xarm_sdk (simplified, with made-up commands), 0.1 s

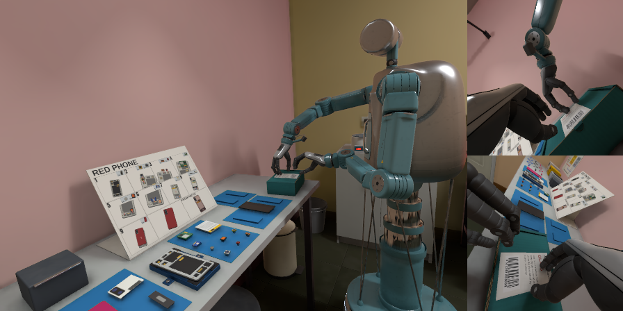R 517 -10 85, -11 -8 -99, 64 76 -14, 38, tips 16 22 124, 21 72 126, 4 78 127. L 427 43 108, 72 -3 -69, -69 8 -72, 20, tips 15 -29 125, 21 -64 125, 4 -64 125. Base. Camera 164 1201 433, 46 -87 -19, -89 -45 -9
right.set_servo_cartesian([517.4, -9.8, 84.6, -172.2, -1.9, 139.7])
right.set_gripper_position(335)
right.move_thumb(15.6, 22.0, 124.2)
right.move_index(21.1, 71.9, 125.8)
right.move_middle(3.7, 77.7, 126.8)
left.set_servo_cartesian([427.4, 43.3, 108.2, -133.9, 2.3, -94.6])
left.set_gripper_position(175)
left.move_thumb(15.2, -29.4, 124.6)
left.move_index(20.7, -64.0, 125.0)
left.move_middle(3.8, -64.3, 125.1)
base.move(0.0, 0.0, 0.0)

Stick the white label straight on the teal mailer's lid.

right.set_servo_cartesian([491.8, -9.0, 86.6, -171.8, -2.0, 139.6])
right.set_gripper_position(330)
right.move_thumb(15.5, 22.1, 124.2)
right.move_index(21.1, 71.8, 125.9)
right.move_middle(3.7, 75.7, 126.8)
left.set_servo_cartesian([423.6, 89.0, 127.5, -137.4, 0.7, -100.2])
left.set_gripper_position(176)
left.move_thumb(15.2, -29.4, 124.2)
left.move_index(20.7, -63.9, 125.0)
left.move_middle(3.9, -64.1, 125.1)
base.move(0.0, 0.2, 0.0)
